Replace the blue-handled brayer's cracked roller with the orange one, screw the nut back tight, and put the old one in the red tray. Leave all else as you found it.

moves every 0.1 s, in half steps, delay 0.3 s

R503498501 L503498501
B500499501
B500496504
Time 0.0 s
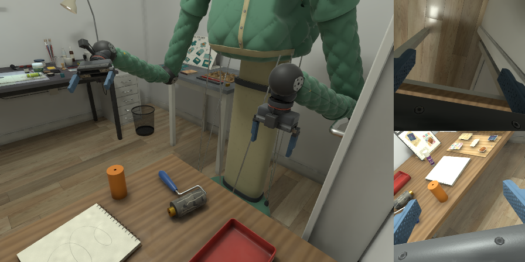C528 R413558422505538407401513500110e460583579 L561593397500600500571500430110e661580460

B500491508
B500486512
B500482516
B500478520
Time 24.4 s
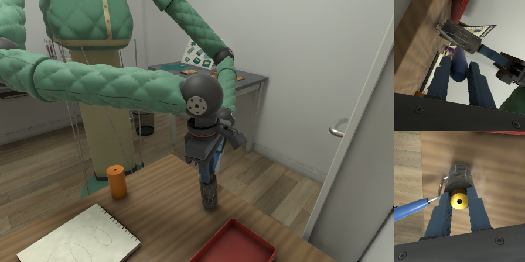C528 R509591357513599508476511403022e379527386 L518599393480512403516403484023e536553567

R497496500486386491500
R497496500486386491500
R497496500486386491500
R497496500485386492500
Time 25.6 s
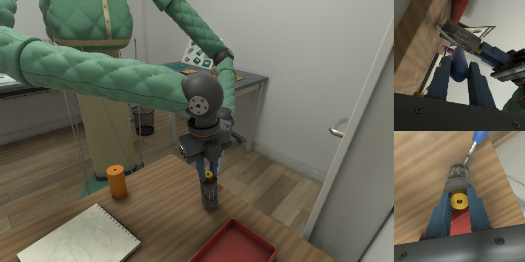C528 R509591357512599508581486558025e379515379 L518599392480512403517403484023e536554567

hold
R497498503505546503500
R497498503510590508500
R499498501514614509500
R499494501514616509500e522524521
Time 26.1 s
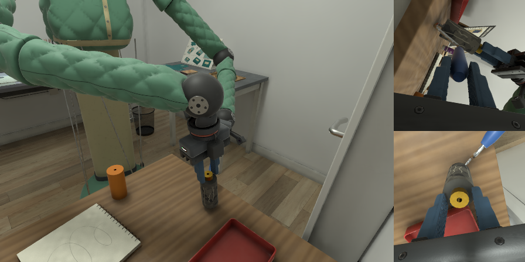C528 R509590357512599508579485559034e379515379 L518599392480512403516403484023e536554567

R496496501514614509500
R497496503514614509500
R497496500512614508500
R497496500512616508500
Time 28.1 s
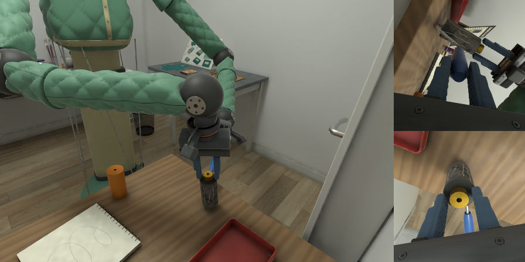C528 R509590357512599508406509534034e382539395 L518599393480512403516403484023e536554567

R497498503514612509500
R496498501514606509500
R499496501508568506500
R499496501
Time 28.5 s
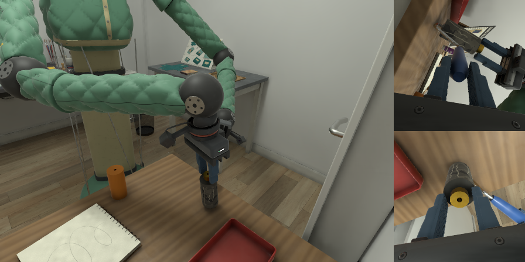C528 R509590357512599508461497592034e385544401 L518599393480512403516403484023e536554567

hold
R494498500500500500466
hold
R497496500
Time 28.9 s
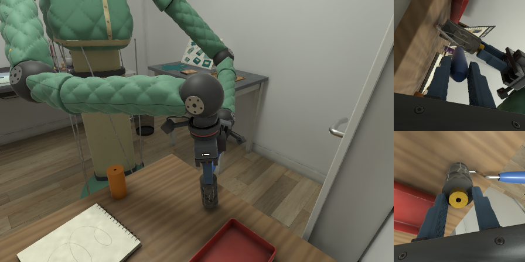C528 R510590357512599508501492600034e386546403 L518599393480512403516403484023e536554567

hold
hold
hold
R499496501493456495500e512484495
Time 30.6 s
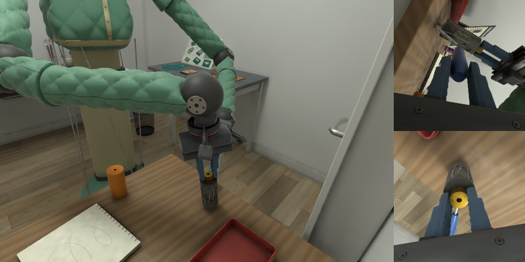C528 R509590357512599508410514459022e380532389 L518599392480512403516403484023e536553567

R496494501486390491500
R499494501486390491500e519480497
R499494501486388491500
R497494503488392492500
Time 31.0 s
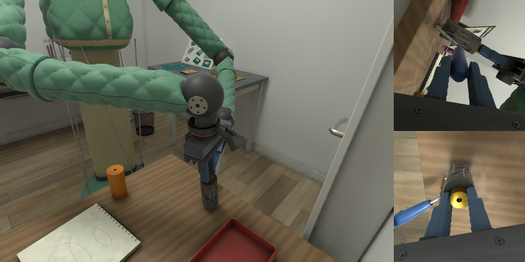C528 R509590357512599508466511407022e379527385 L518599392480512403517403484023e536553567

R496494501488392492500
R496494501486388491500
R496494501486388491500
R497494503488392492500e522486504
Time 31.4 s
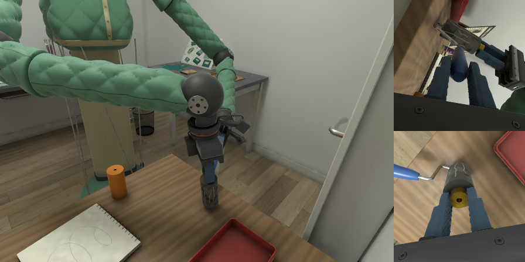C528 R509590357512599507543501410022e379522383 L518599393480512403517403485023e536554567

R499494501488390492500
R497494503488388492500
R497494503486388491500
R497494503486388491500
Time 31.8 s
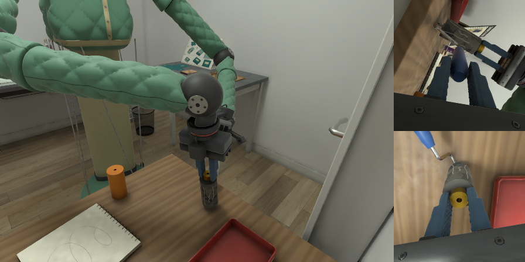C528 R509590357512599507594491468022e379519381 L518599393480512403517403484023e536553567

R499494501488392492500
R497494503488398492512
R497494503493436495500
R496494501497472497500e521506511
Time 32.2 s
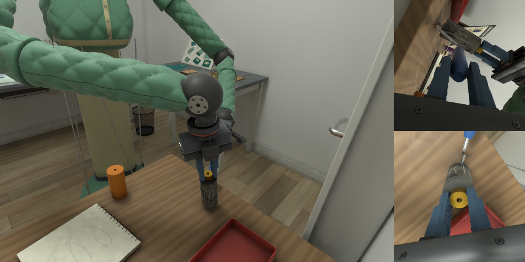C528 R509590357512599507587485546022e379514379 L518599393480512403516403485023e536553567

R496496501500496500500
hold
hold
hold
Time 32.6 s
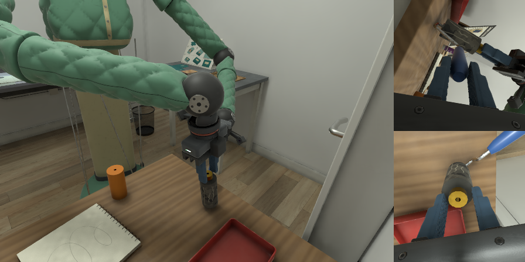C528 R510590357512599508563486577034e379513379 L518599393480512403517403484023e536553567

R497496500505546503500
R497496500511590506500
R497496503514610509500
R497498503514614509500
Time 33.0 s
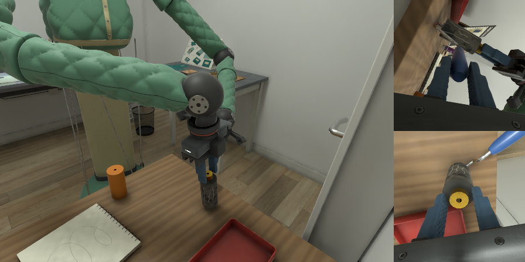C528 R509590357512599508565486574034e379514379 L518599393480512403517403484023e536553567

R499496501514614509500e520524520
R496496501514612509500
R496496501514614509500
R496498501514616509500
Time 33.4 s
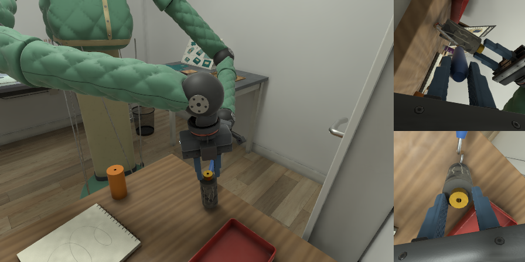C528 R509590357512599508599489493034e379517380 L518599393480512403517403484023e536553567

R499498501512614508500
R499496501512612508500e520524522
R497496500514614509500
R496498501515616508500
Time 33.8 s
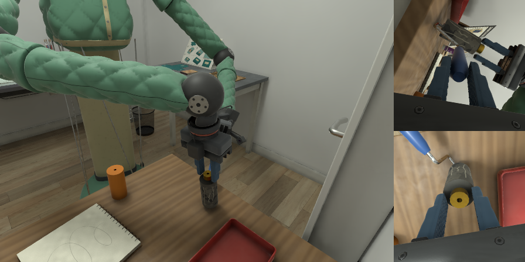C528 R509590357512599508570497429034e379520382 L518599393480512403517403484023e536553567

R497496500512614508500
R497496503514616509500
R497498503514614509500e524524527
R499496501514612509500
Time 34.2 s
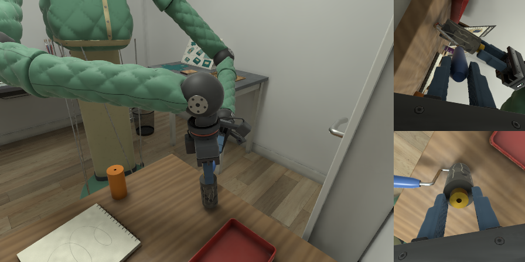C528 R509590357512599508486509401034e379526385 L518599393480512403517403484023e536553567

R497498503514614509500
R497496503514612509500
R496496501512612508500e524526530
R496498501514616509500
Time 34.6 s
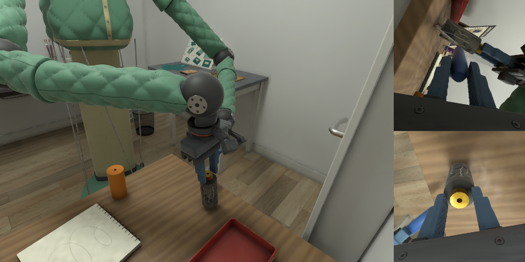C528 R509590357512599508418514445034e380531389 L518599393480512403517403484023e536553567

R499498501514614509500
R499496501514614509500
R499496501514616509500
R496498501514614509500
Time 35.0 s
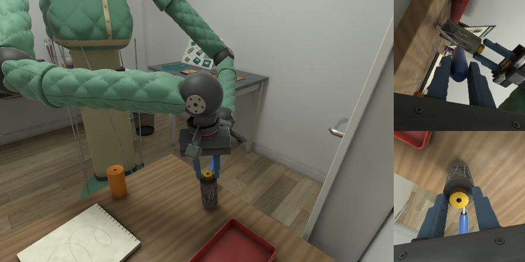C528 R509590357512599508403510523034e382537393 L518599393480512403516403484023e536553567

R497498503514614509500e531520534
R499496501512606508500
R497498503508568506500
R497496500503528503500
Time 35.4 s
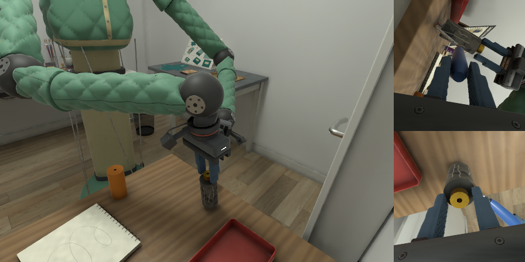C528 R509590357512599508452499588034e384542399 L518599393480512403517403484023e536553567

hold
R497496500499500499466
hold
hold
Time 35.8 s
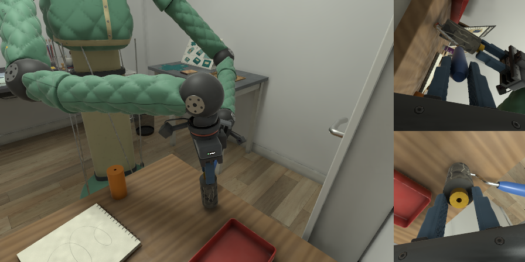C528 R509590357512599508481495598034e385544401 L518599393480512403517403484023e536553567

hold
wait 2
R497496503495454497500
R497496503489408494500
R497496500486388491500
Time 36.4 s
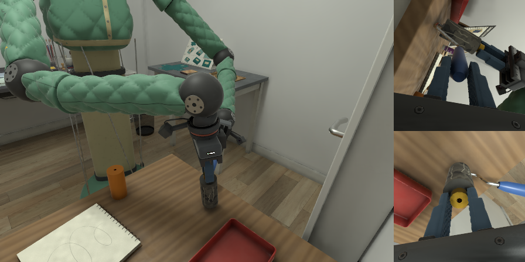C528 R509590357512599507480495598023e385544401 L518599393480512403517403484023e536553567

R497496500486388491500e508470479
R496496501486384491500
R497496503486384491500
R496496501486386491500
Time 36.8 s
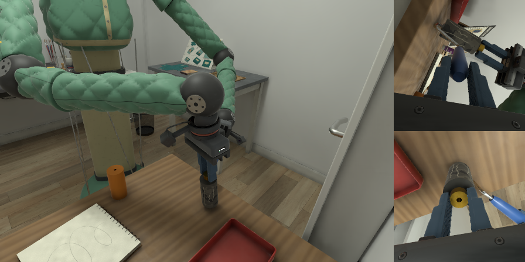C528 R509590357512599508427504569022e383539396 L518599392480512403516403484023e536553566

R497496500486388491500
R497496500486386491500e515472489
R497494500486386491500
R496494501485384489500
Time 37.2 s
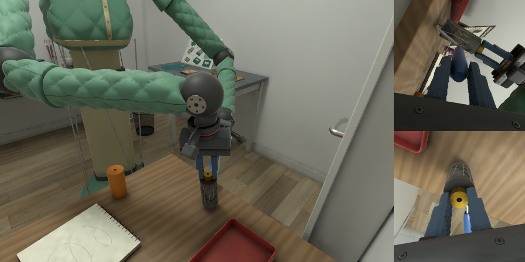C528 R509590357512599508401512503022e381535392 L518599392480512403516403484023e536553567

R496494501485386489500
R497494500486386491500
R499494501486388491500
R499494501486384491500e519478497
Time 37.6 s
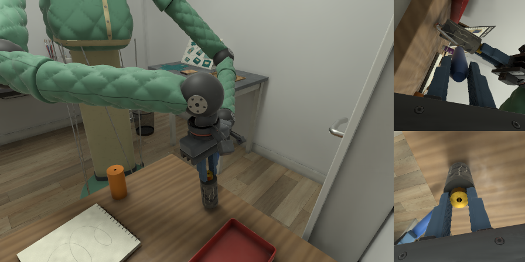C528 R509590357512599508432514428022e380530388 L518599392480512403516403484023e536554567

R497494503486388491500
R497494503486386491500
R496494501486388491500
R497494500486386491500
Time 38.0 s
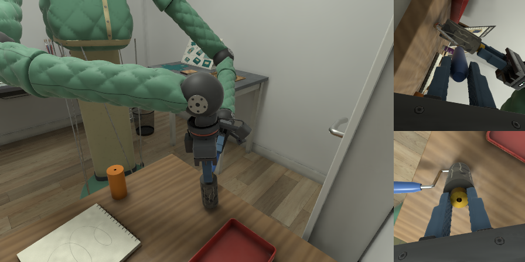C528 R509590357512599508518505402022e379524384 L518599393480512403517403485023e536554567

R499494501486386491500
R497494503486386491500e524486503
R497494503486386491500
R497496503486388491500
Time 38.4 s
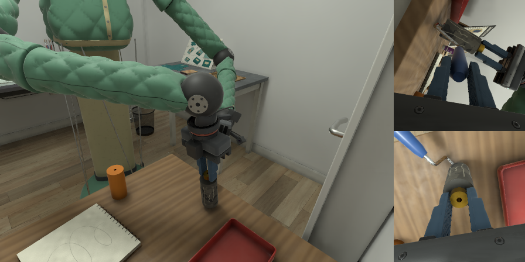C528 R509590357512599507578495437022e379520381 L518599393480512403516403484023e536553567

R497494503486386491500
R497494503486386491500
R497494503488392492512
R496494501492430494500
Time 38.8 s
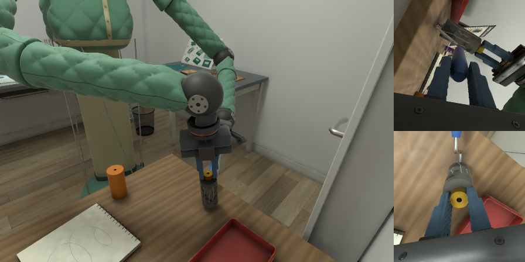C528 R509590357512599507598487515022e379516380 L518599393480512403516403484023e536553567

R497494500496474498500
hold
hold
R496498501
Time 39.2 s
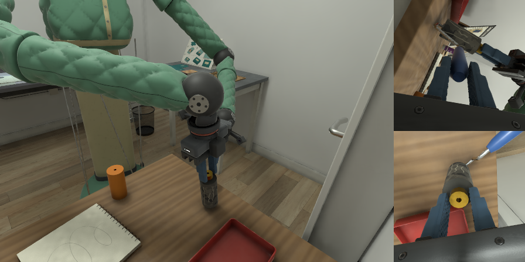C528 R509590357513599508563486576034e379512378 L518599393480512403517403484023e536553567

hold
hold
hold
R497496503505544503500e518518517
R499496501511590506500
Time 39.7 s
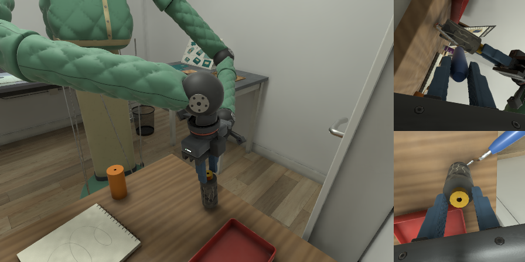C528 R509590357512599507563487577034e379512378 L518599393480512403517403484023e536553567

R497498503515612508500
R497496500515612508500
R496498501514614509500
R497496503514612509500
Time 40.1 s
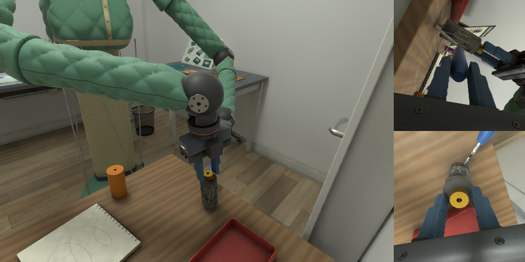C528 R509590357512599508588486545034e379515379 L518599393480512403517403484023e536553567

R499496501512612508500e519522521
R499496501512612508500
R497498503514610509500
R496496501514612509500
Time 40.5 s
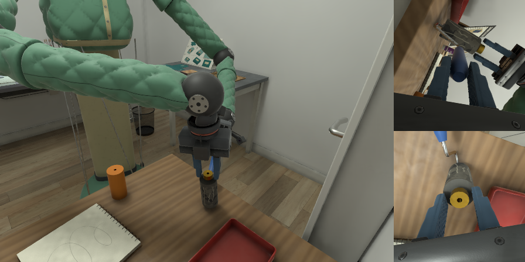C528 R509590357512599508589493455034e379519381 L518599393480512403517403484023e536553567

R497496500512614508500
R496498501512612508500e519526521
R496496501515612508500
R497496503515612508500
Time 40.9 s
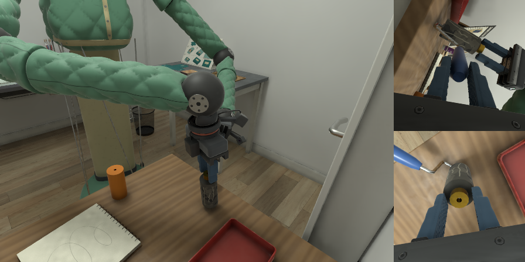C528 R509590357512599508539503408034e379522383 L518599393480512403517403484023e536553567

R499496501514612509500
R499498501514614509500e526522525
R499496501514614509500
R497498503514610509500
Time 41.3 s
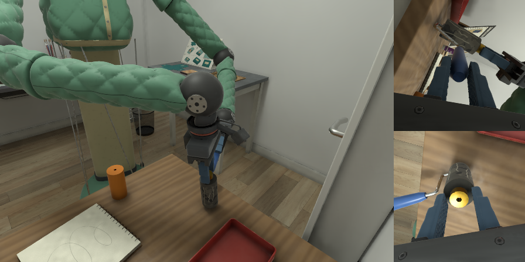C528 R509590357512599508451513414034e380528386 L518599393480512403516403484023e536553567

R497496500512610508500
R496498501511604509500e525520528
R496498501508566506500
R497496503503526503500
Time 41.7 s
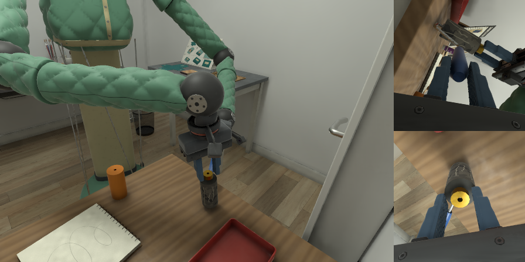C528 R509590357513599508403514478034e380533390 L518599393480512403517403484023e536553567

R497496503500504500500
R499496501500500500466
hold
hold
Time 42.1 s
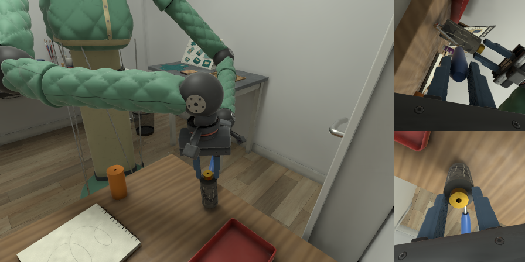C528 R509590357512599508401511508034e381535392 L518599393480512403517403484023e536553567

hold
hold
hold
hold
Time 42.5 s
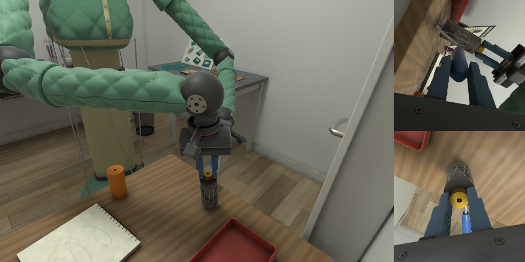C528 R509590357512599508401511508022e381535392 L518599393480512403516403484023e536553567

hold
R497496503495458497500
R497496503490416492500
R497496503486396491500
R497496500486396491500
R497496500488396492500e516478494
R497496500488396492500
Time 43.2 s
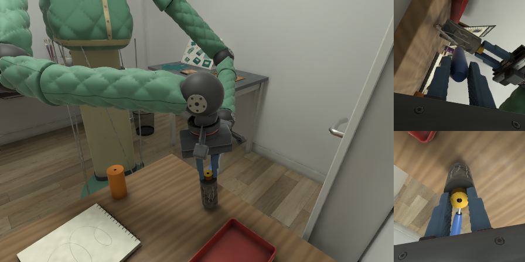C528 R509590357512599508406514470022e380532389 L518599393480512403516403484023e536553567

R497496503486394491500
R497496503486394491500
R496496501488394492500
R497496500488396492500
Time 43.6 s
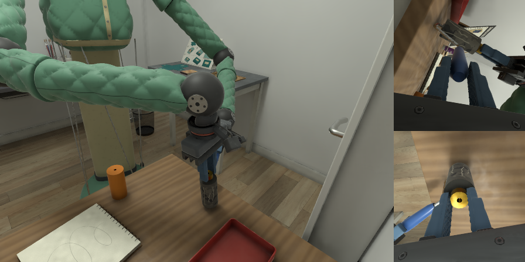C528 R509590357512599508453512413022e380527386 L518599393480512403516403484023e536553567

R496496501488396492500
R496496501488394492500e520484501
R497496500488396492500
R497496500488396492500
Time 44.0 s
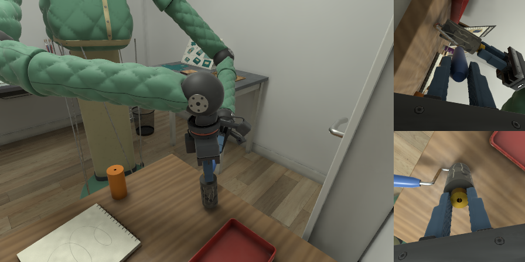C528 R509590357512599508517505402022e379523383 L518599393480512403516403484023e536553567

R497496500488396492500
R496496501486396491500
R496496501486396491500
R499494501488396492500e521490505
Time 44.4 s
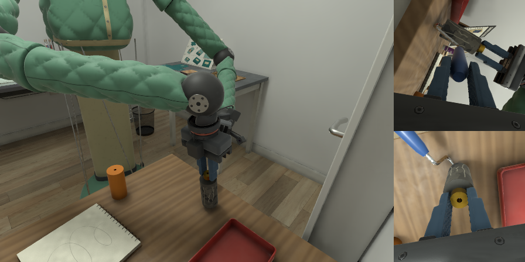C528 R509590357512599508586494449022e379518381 L518599392480512403517403484023e536553567

R499494501488394492500
R499494501488394492500
R496496501486396491500
R497496503488404492500
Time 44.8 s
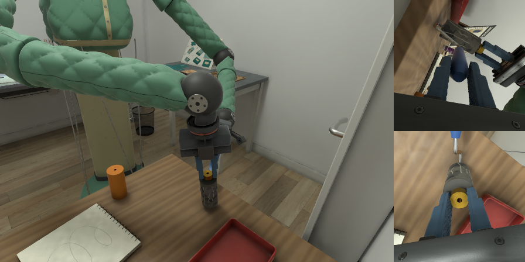C528 R509590357512599508598487512022e379516380 L518599392480512403516403484023e536553567

R496492501493438495500
R497488500
R496490501499496499500
hold
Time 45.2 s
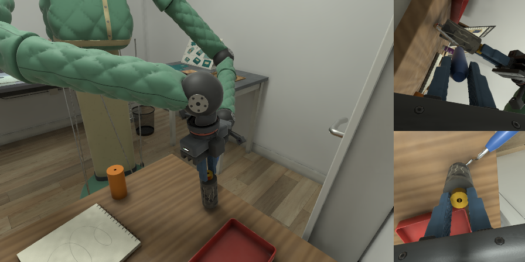C528 R509589357512599508558487580022e379512378 L518599393480512403516403484023e536554567

hold
hold
R494484500
R490472495
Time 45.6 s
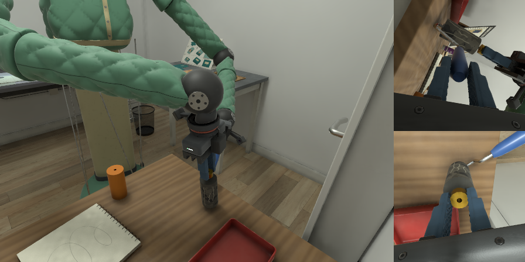C528 R509588357512599508554487583022e379512378 L518599393480512403516403484023e536554567

R470470481500502503500
R447478465498504504500
R421490445497508505500
R408508437497508508500
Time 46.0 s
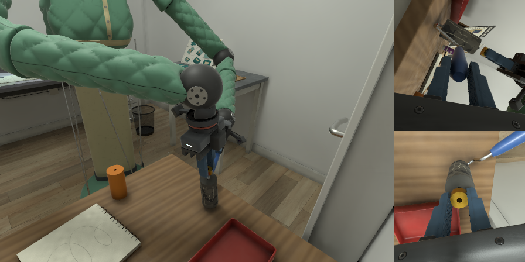C528 R508585356512599507554487583022e378511377 L518599393480512403517403484023e536554567

R414544443495508510500e472520498
R432578457494510511500
R452604470494510511500
R474606483494508508500
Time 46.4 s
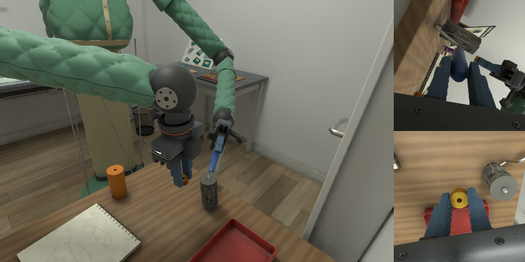C528 R490587343507600504560492580022e365509372 L518599393480513403516403484023e536554567

R486594494495506507500
R490572498
R493544498
R494524500497500500514
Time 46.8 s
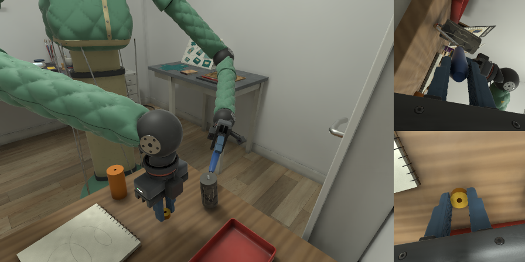C528 R484610339500600501565499576022e367517376 L518599393480512403517403484023e536553567

hold
R499500501
hold
hold
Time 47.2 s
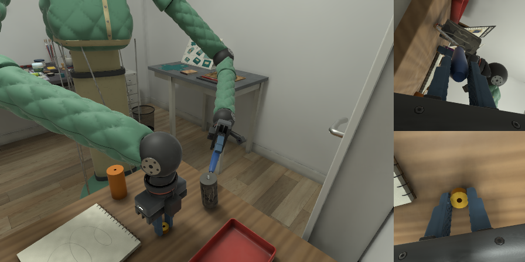C528 R483617338499600500565501576032e369520378 L518599393480512403516403484023e536554567

hold
R497484503
R497468503500500497527
R495442507499498493500
